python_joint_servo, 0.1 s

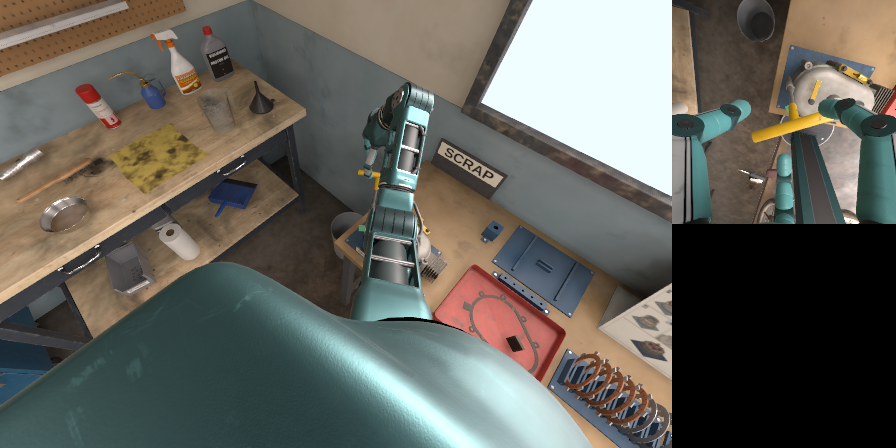R joints -33 50 69 25 -87 145, 542 361 316, 0 0 -100, -27 -96 0, 80, tips 0 -48 152, 43 25 153, -41 24 152. Torso joints 829. Base. Camera 77 50 889, 36 37 -86, 72 -69 0
arm.servo_j([-0.584, 0.874, 1.199, 0.435, -1.511, 2.532])
arm.gripper.move(0.080)
arm.move_thumb(0.000, -0.048, 0.152)
arm.move_index(0.043, 0.025, 0.153)
arm.move_middle(-0.041, 0.024, 0.152)
torso.move(0.829)
base.move(0.000, 0.000, 0.000)

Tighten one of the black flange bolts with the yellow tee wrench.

arm.servo_j([-0.545, 0.885, 1.174, 0.589, -1.641, 2.275])
arm.gripper.move(0.067)
arm.move_thumb(0.000, -0.046, 0.152)
arm.move_index(0.040, 0.023, 0.153)
arm.move_middle(-0.038, 0.022, 0.152)
base.move(0.000, 0.000, -0.001)
